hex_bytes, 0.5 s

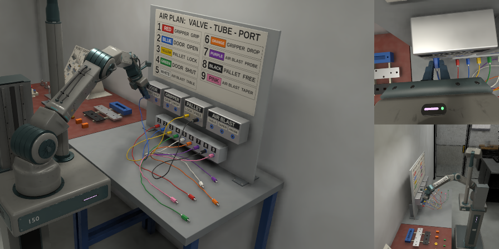R -163 613 1746, 37 87 33, 67 -1 -74, 14. Base. Camera 1686, 3 40 92, 100 -8 0

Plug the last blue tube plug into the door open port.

7AD8057D2800800800FFF800800800
